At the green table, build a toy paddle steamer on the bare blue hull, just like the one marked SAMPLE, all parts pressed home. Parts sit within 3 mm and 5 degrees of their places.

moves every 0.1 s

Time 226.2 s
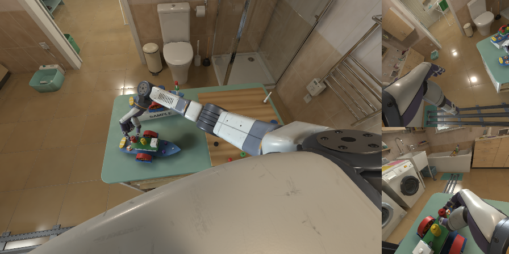C560 R434649321512571430401500484008t516529624i517560626m506545563r490543556l478541551e519605317 L356545249500600500540500408096t515512623i521394624m504394625r487393622l472396602e373557173 E477560

R501502500501500501500
R501504501502500502500
R501505501
R500505500
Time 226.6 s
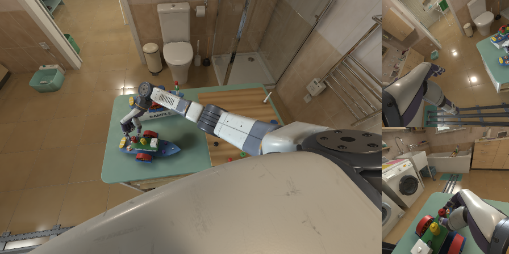C560 R434651322511572432401499484008t516529624i517560626m506545563r490543556l478541551e519606317 L356544249500600500540500408096t515512623i521394624m504394625r487393622l472396602e373557173 E477560

R500505500500500501500
R500505500
R500505500
R500506500e499497502
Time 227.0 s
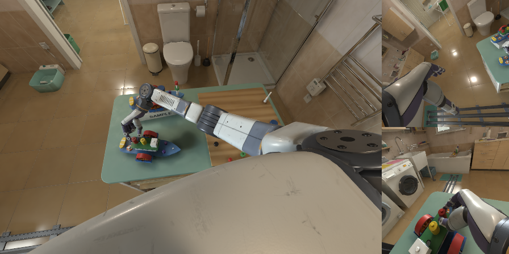C560 R434653322510572432401498484008t516529624i517560626m506545563r490543556l478541551e519606316 L356545249500600500540500408096t515512623i521394624m504394625r487393622l472396602e373557173 E477560

hold
R500502500
R500501500
hold
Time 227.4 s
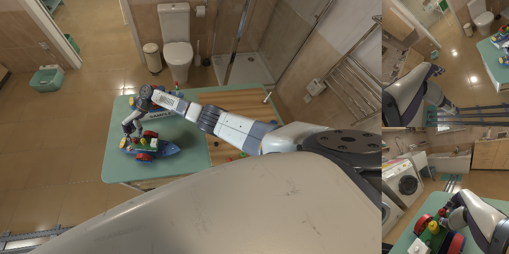C560 R434654322510572432401498484008t517529624i517560626m506545563r490543556l478541551e519605317 L356545249500600500540500408096t515512623i521394624m504394625r487393622l472396602e373557173 E477560

hold
Rt501507498i500492497
Rt499500500i500499500
Rt500498500i500502500
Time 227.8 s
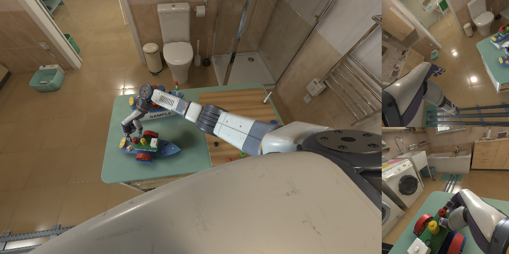C560 R434654322510572432401498484010t517528624i516561626m506545563r490543556l478541551e519605317 L356545249500600500540500408096t515512623i521394624m504394625r487393622l472396602e373557173 E477560

Rt500496500i500504500
Rt500492500i500511500m500500502r500499502l500499501
Rt499492500i499510499m500497504r500497503l501497503
Rt499498500i499506499m500498507r500498506l500498505
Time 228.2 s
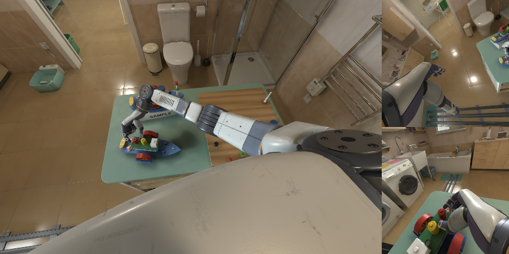C560 R434654322510572432401498484021t516521624i516571625m506543566r490541558l479539553e519605317 L356545249500600500540500408096t515512623i521394624m504394625r487393622l472396602e373557173 E477560

Rt499501500i499501500m500499507r500499504
R500497500t499502500m500501506r500500503l500500503
R500492500m500501504r500500502l500501503
R500486500r500500502
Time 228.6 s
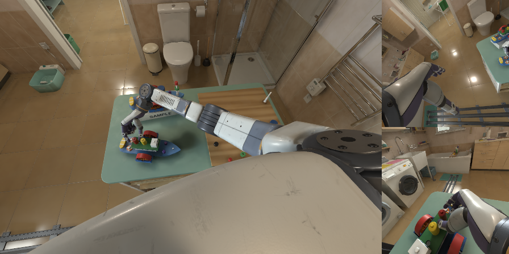C560 R434652322510572432401498484020t516523624i515571626m506543573r490540562l478539557e519605317 L356545249500600500540500408096t515512623i521394624m504394625r487393622l472396602e373557173 E477560

R500480500m500501502r500500502l501500502
R500479500r500500502
R500482500r500500502l501500501
R500488500r500500502l500500501
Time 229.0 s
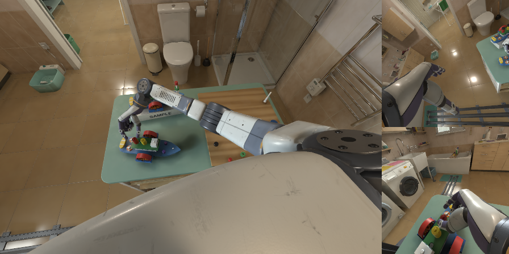C560 R434645322510572432401498484020t515523624i515571626m506544574r490540565l479539559e521605319 L356545249500600500540500408096t515512623i521394624m504394625r487393622l472396602e373557173 E477560

R500494500
hold
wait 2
Rt500499500i500502500
Rt499492502i499510502
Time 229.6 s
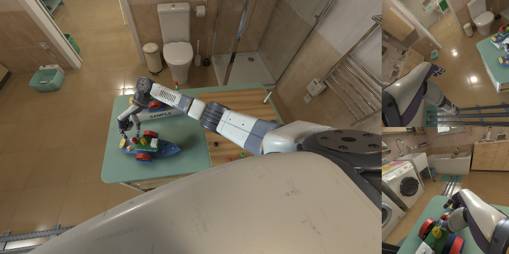C560 R434644322510572432401498484021t515522624i515572626m506544574r490540566l478539559e522605319 L356545249500600500540500408096t515512623i521394624m504394625r487393622l472396602e373557173 E477560

Rt499480502i499522501
Rt500471500i500528499
Rt501473497i501524496
hold
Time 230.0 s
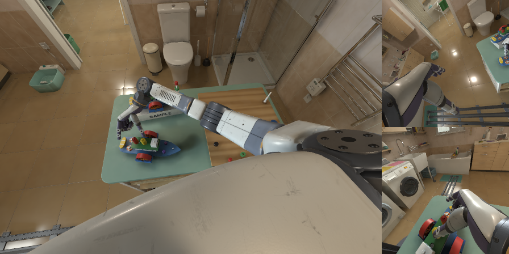C560 R434644322510572432401498484066t515492624i515602625m506544574r490540566l478539559e522605319 L356545249500600500540500408096t515512623i521394624m504394625r487393622l472396602e373557173 E477560

Rt500493498
hold
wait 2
R505496501t500507501i500486502
R511493502501500500500t500511501i500482498
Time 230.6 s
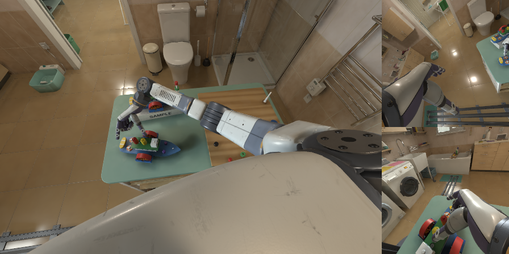C560 R434644321510572432401498484072t515488623i515605624m506544574r490540566l478539559e522605319 L356545249500600500540500408096t515512623i521394624m504394625r487393622l472396602e373557173 E477560

R521491504502501500500t500513501i500484496
R530492506502501500500t500511497i500487485
R542494508503501500500t499511491i500491485
R551495509503501500500t501513483i500496492
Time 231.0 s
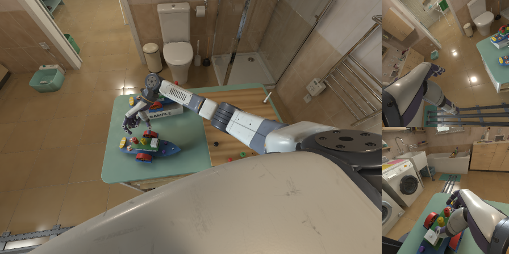C560 R445641324509574434401499485041t515506622i516580612m506544574r490540566l478539559e534608320 L356545249500600500540500408096t515512623i521394624m504394625r487393622l472396602e374557173 E477560

R557496510504502500500t501510488i500501500
R560497511505502501500t500503501i501496498m500500499r500500499l501500499e559503500
R560498511506502501500t499498502i500498497m500499500r500500501l501500500
R560498511506502501500t499500499i500499500
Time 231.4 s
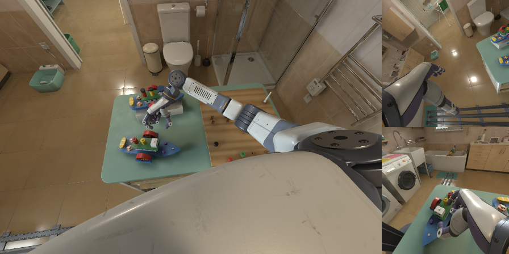C560 R467639328506579439401498488032t516513615i516577608m506544574r490540565l479539559e557610320 L356545249500600500540500408096t515512623i521394624m504394625r487393622l472396602e373557173 E477560

R560499511506502500500t500505495i500499502m500500499r500500499l500500499
R561500511506502500500t500501497i500500499m500501500r499500500l500499500
R561500510506502500500t500502501i501496497m500500499r500500499l500500499
R561499511507502500500t500504502i501493496m500500497r500500497l500500498
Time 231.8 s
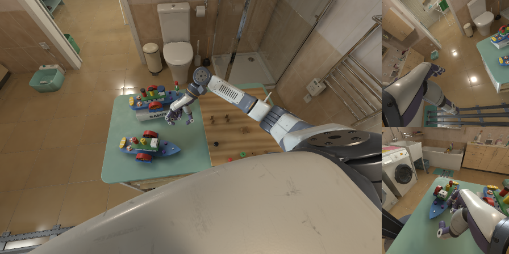C560 R491639333504584446400499491030t516516610i516577608m506544574r490540565l479539559e578607316 L356545249500600500540500408096t515512623i521394624m504394625r487393622l472396602e374557173 E477560

R560499510508502500500t500509497i501492497l501500497
R560499511508503500500t500499496i499504500m500500501r500500501l500500501
R560500511508503500500m500500503r500500502l500500502
R560500511508503500500l500500502
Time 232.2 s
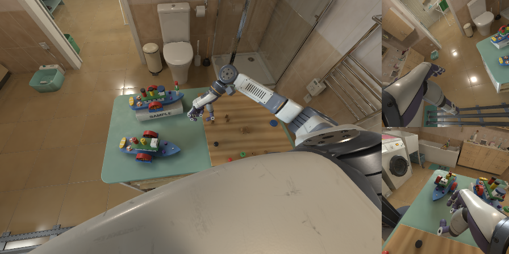C560 R514639338502590456400499495027t516518608i516576607m506543573r490540565l479539558e598600310 L356545249500600500540500408096t515512623i521394624m504394625r487393622l472396602e373557173 E477560

R561500510508503500500t500497499r500500501l500500501
R561500510508503500500r500500501
R560499510508502500500
R560500510508502499500e534459482
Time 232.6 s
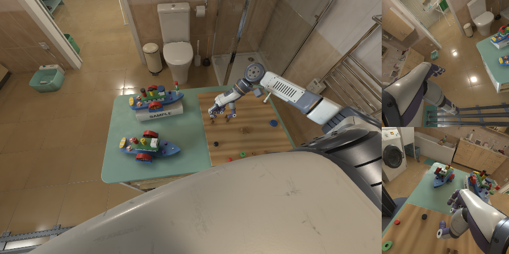C560 R537639342500594466400499498031t516516607i516578607m506544574r490540566l478539559e614588301 L356545249500600500540500408096t515512623i521394624m504394625r487393622l472396602e373557173 E477560

R560500511508503499500
R559500510508503499500
R551500509506503500500
R544500507505502499500e514458494
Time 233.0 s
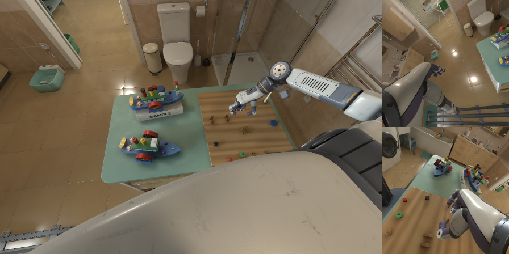C560 R557639346499597475400500502031t516516607i516578607m506544574r490540566l478539559e625571295 L356545249500600500540500408096t515512623i521394624m504394625r487393622l472396602e373557173 E477560

R539500507505502499500e510466495
R541500508506501499500e508490486
R548501509506502500500e506515477
R555504509506503499500e505521474
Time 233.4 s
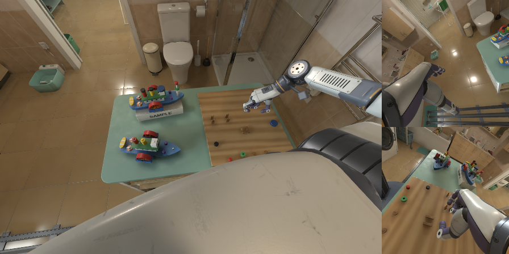C560 R576639350499599483400500504031t516516607i516578607m506544574r490540566l478539559e628566290 L356545249500600500540500408096t515512623i521394624m504394625r487393622l472396602e374557173 E477560

R560506509507503499500e503516479
R559512509506502498500
R557518510506502499500
R551525510505502499500
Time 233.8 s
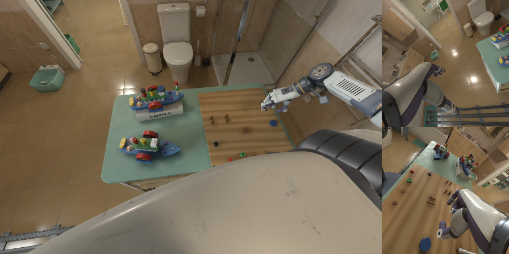C560 R598644355499600492400500508031t516516607i516578607m506544574r490540566l478539559e628572284 L356545249500600500540500408096t515512623i521394624m504394625r487393622l472396602e373557173 E477560

R545532509505502499500
R535536507504501498500
R524537504504501498500
R514534503503501499500
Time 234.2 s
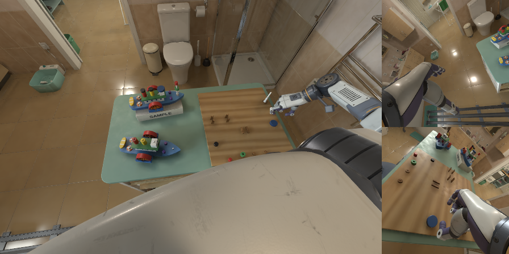C560 R612656358500600498401500510031t516516607i516578607m506544574r490540566l478539559e625579286 L356545249500600500540500408096t515512623i521394624m504394625r487393622l472396602e373557173 E477560

R507530501e491517506
R503523501502500499500
R501517500
R500510500
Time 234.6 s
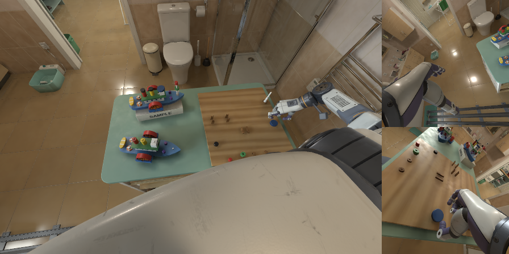C560 R615665358500600500401500511031t516516607i516578607m506544574r490540566l478539559e622584288 L356545249500600500540500408096t515512623i521394624m504394625r487393622l472396602e373557173 E477560

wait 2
R500500500
hold
R500501500
R500504500
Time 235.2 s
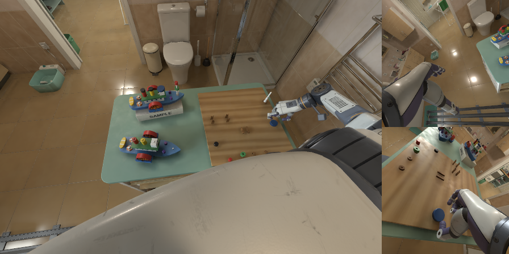C560 R615667358501600500401501511031t516516607i516578607m506544574r490540566l478539559e622585288 L356545249500600500540500408096t515512623i521394624m504394625r487393622l472396602e373557173 E477560

R500508500
R500513500
R500516500499501501500
R500516500
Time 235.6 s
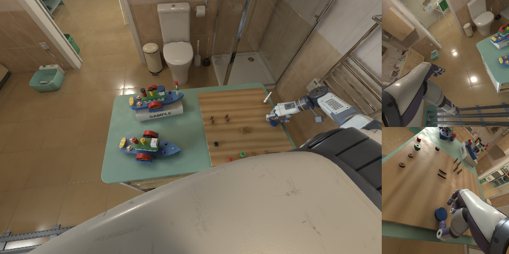C560 R615671358500600500401500511031t516516607i516578607m506544574r490540566l478539559e620588290 L356545249500600500540500408096t515512623i521394624m504394625r487393622l472396602e373557173 E477560

R500514500500500500500t501505499i501495500
R500512500
R500508500
R500505499t500504500i500495500
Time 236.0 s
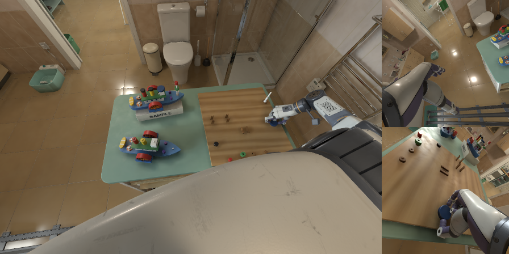C560 R614676358500600500401500511024t517520606i517574607m506544574r490540566l478539559e617592291 L356545249500600500540500408096t515512623i521394624m504394625r487393622l472396602e373557173 E477560

hold
Ri499500500
Rt500499500i500499500
Rt501503499i501496499m500500497r500500497l501500498
Rt500506498i501492497
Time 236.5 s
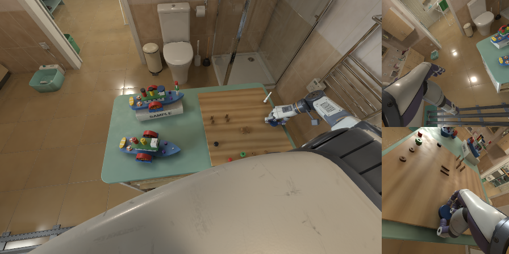C560 R615676358500600500401500511022t516521606i517572607m506544574r490540565l479539559e617592291 L356545249500600500540500408096t515512623i521394624m504394625r487393622l472396602e373557173 E477560

Rm500500497r500500497l501500497
Rt500508498i501492498m500500497r500500497l501500497
Rm500500497r500500497
R500496500t501508498m500500497r500500497l500500498
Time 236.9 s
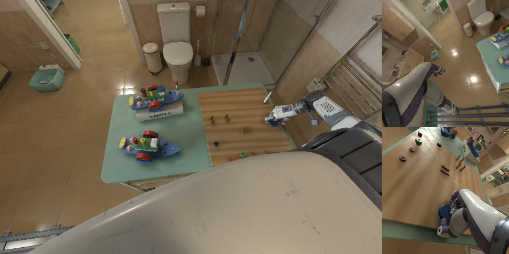C560 R615676358500600500401500511021t516522606i517571607m506544569r490540561l479539555e617592291 L356545249500600500540500408096t515512623i521394624m504394625r487393622l472396602e373557173 E477560

R500490500m500500497r500500497l500500498
R499479500500497500500
R496470499500494500500m500500497r500501497l500501498
R490460498500491500500
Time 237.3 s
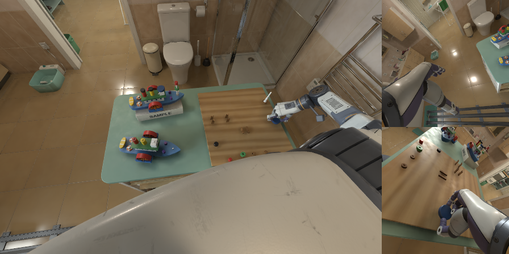C560 R614668358501600500400500506021t517522606i517571608m506544566r490540558l479540553e620587289 L356545249500600500540500408096t515512623i521394624m504394625r487393622l472396602e373557173 E477560

R482454496500488500500m500500497l500501498e518466494
R470453493500484500500e516465496
R459459489499482501500m500501498r499501499l500501499e512469498
R450467487499481501500e507478502
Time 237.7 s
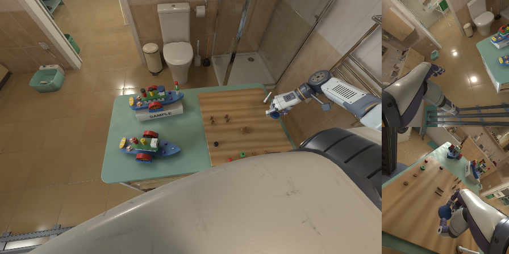C560 R601651355501600500401501485021t517522606i517571608m506544563r490541557l478541551e626575287 L356545249500600500540500408096t515512623i521394624m504394625r487393622l472396602e373557173 E477560

R444476486499480501500e503484505
R441483486500480501500r500502499l500501500e499491511
R440490485500480501500
R439495485500479501500
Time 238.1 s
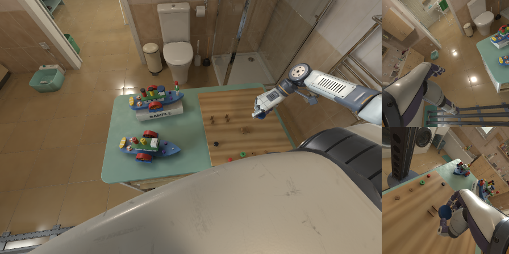C560 R579645349501600500409501459021t517522606i517571608m506545563r490543556l478542551e627570290 L356545249500600500540500408096t515512623i521394624m504394625r487393622l472396602e373557173 E477560

R439498485500479501500
R438499486500480501500
R437500486500481500500
R437500485500481500500
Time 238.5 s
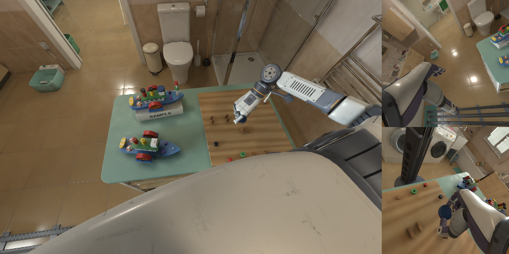C560 R555645343500600500423501437021t517522606i517571608m506545563r490543556l478542551e620581297 L356545249500600500540500408096t515512623i521394624m504394625r487393622l472396602e373557173 E477560

R438500485500482500500
R438499485500483501500
R438500485499484501500
R439500485499486501500
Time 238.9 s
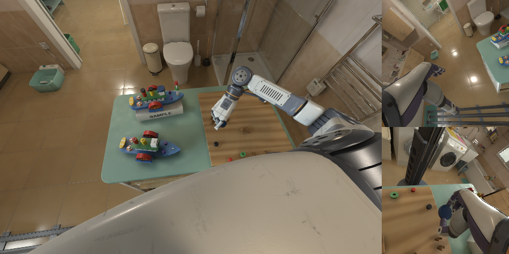C560 R531645337500600500439500421021t517522606i517571608m506545563r490543556l478542551e606596305 L356545249500600500540500408096t515512623i521394624m504394625r487393622l472396602e373557173 E477560

R438500485500487500500
R438500485500488500500
R438500485500489500500
R438500485500491501500
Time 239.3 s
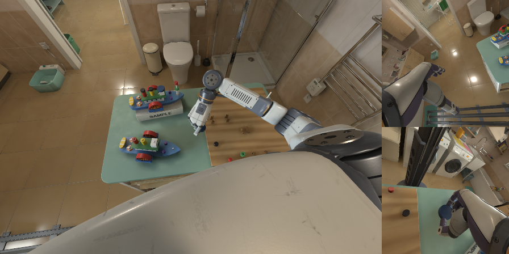C560 R510645331500600499451500413021t517522606i517571608m506545563r490543556l478542551e587606313 L356545249500600500540500408096t515512623i521394624m504394625r487393622l472396602e373557173 E477560

R438499486500492501500
R439500485500493501500
R439500485500494500500
R440501485500496500500
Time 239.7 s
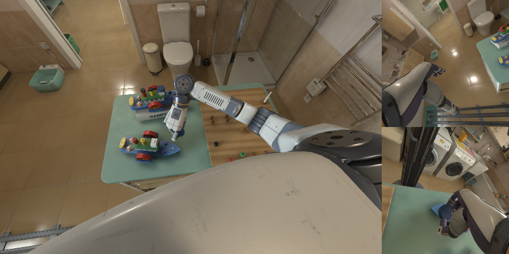C560 R484645325500600499461499408021t517522606i517571608m506545563r490543556l478542551e565611318 L356545249500600500540500408096t515512623i521394624m504394625r487393622l472396602e373557173 E477560

R442502486501497500500
R448503487501497501500
R454504488
R462505490500499501500
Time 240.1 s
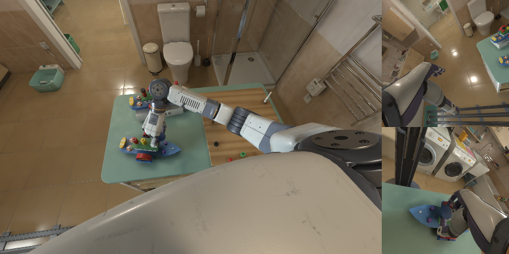C560 R466646320500600500464500407021t517522606i517571608m506545563r490543556l478542551e546611319 L356545249500600500540500408096t515512623i521394624m504394625r487393622l472396602e374557173 E477560

R469507493
R479509495500499501500e482495502
R488510497e492494505
R496507499e499495505
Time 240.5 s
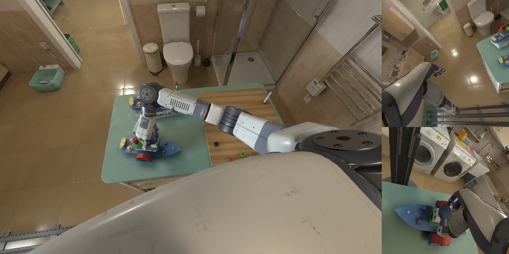C560 R457650318499600500465500406021t517522606i517571608m506545563r490543556l478542551e539610319 L356545249500600500540500408096t515512623i521394624m504394625r487393622l472396602e374557173 E477560

hold
R500501501
R500501500500500500500
hold
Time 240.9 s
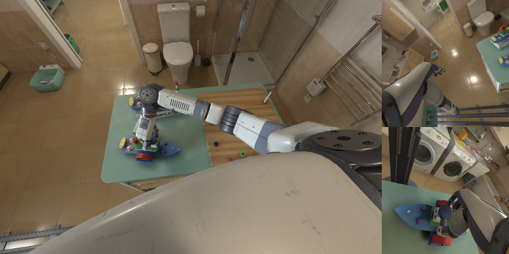C560 R456650318499600500465500406021t517522606i517571608m506545563r490543556l478542551e539610320 L356545249500600500540500408096t515512623i521394624m504394625r487393622l472396602e373557173 E477560

hold
hold
R501501501
R502503502
R502504502
